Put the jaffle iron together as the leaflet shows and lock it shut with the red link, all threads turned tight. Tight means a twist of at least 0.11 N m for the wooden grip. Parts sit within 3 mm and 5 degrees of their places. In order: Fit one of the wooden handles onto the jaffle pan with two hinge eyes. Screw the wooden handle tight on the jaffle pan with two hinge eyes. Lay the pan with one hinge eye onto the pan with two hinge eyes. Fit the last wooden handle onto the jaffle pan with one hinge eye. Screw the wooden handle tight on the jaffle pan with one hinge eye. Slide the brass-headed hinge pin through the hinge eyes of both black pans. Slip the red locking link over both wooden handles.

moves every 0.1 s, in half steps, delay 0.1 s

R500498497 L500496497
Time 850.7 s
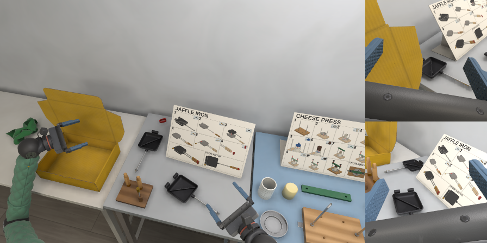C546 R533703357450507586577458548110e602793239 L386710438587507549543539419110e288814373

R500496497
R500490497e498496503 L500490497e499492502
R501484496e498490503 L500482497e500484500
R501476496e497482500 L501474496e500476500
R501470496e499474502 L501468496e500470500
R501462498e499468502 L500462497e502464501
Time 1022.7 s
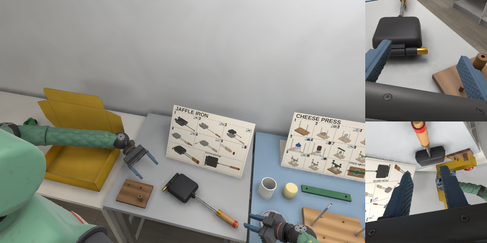C546 R565751354433555550440500420038e592651221 L459758417571528436430520431090e299710432

hold
hold
hold
R497496498
hold
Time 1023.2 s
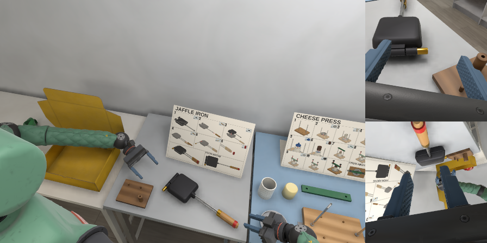C546 R565751354433555550440500420038e592651221 L459758417571528436430520431090e299710432

hold
hold
hold
hold
hold
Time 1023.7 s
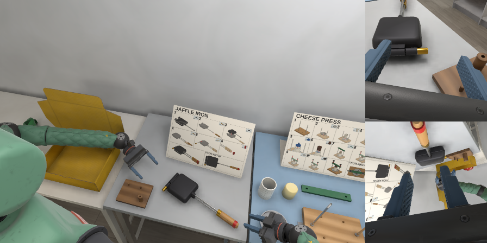C546 R565751354433555550440500420038e592651221 L459758417571528436430520431090e299710432

done
